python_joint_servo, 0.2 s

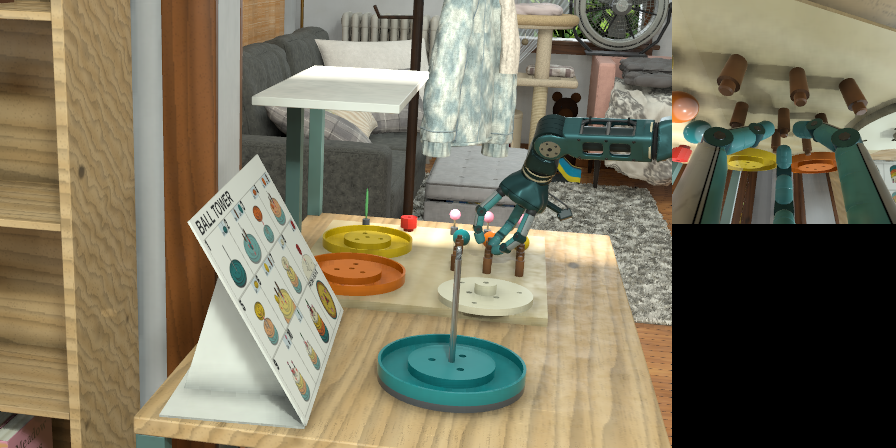R joints 9 2 84 -30 -69 -67, 481 -91 59, 48 12 -87, 23 94 25, 25, tips 0 -22 152, 18 10 151, -18 10 151. Torso joints 812. Base. Camera 431 1729 585, 18 -95 -27, -98 -20 3
arm.servo_j([0.165, 0.043, 1.471, -0.530, -1.209, -1.168])
arm.gripper.move(0.025)
arm.move_thumb(0.000, -0.022, 0.152)
arm.move_index(0.018, 0.010, 0.151)
arm.move_middle(-0.018, 0.010, 0.151)
torso.move(0.812)
base.move(0.000, 0.000, 0.000)

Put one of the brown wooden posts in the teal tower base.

arm.servo_j([0.165, 0.047, 1.436, -0.536, -1.181, -1.149])
arm.gripper.move(0.022)
arm.move_thumb(0.000, -0.019, 0.153)
arm.move_index(0.016, 0.009, 0.152)
arm.move_middle(-0.017, 0.010, 0.152)
base.move(0.000, 0.000, 0.001)
